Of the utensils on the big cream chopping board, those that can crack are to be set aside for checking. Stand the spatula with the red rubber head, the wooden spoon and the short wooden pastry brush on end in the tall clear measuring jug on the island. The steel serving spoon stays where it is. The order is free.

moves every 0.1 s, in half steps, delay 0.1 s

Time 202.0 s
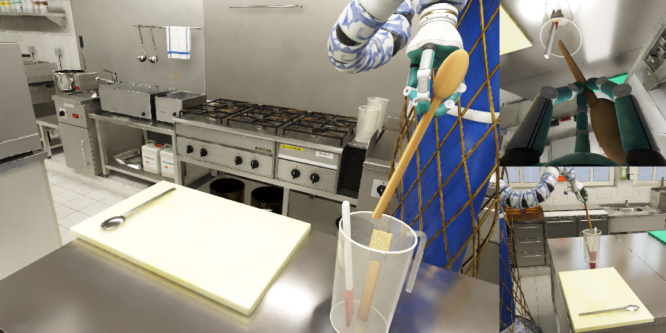C522 R577529394485586452536460416010t500493645i515507646m485507646e565498482

R471592467499508486500
R470602475499510486500
R470606485499510486500
R472608487499510486500
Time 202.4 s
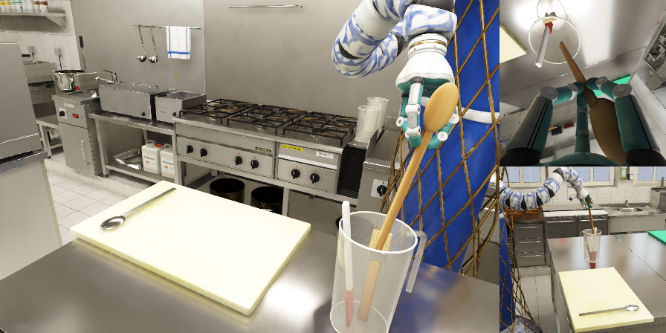C522 R572544387490588453529457414010t500493645i515507646m485507646e566507480

R470608488500510484500
R472606487500508484500
R472608487500508484500
R475606487499510486500e503544500
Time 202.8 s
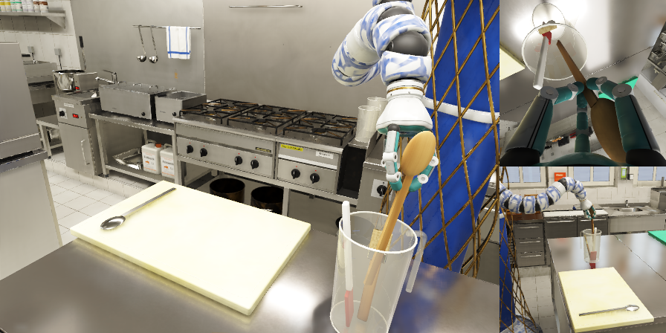C522 R567563384496589454520456413010t500493645i515507646m485507646e566518480

R479598486499508488500
R489586489499506493500
R494572492500504497500
R498552494
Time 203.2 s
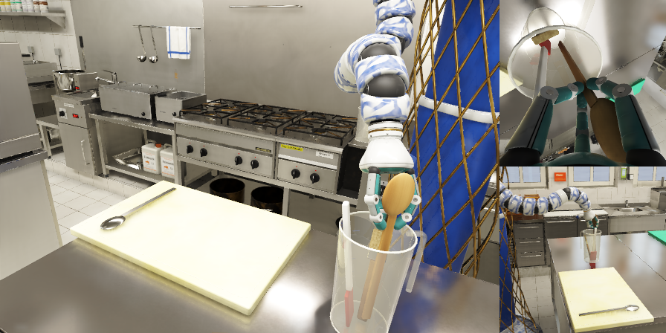C522 R563580382502589455513455412010t500493645i515507646m485507646e568526479

R500536497
R503524498
hold
R503504500
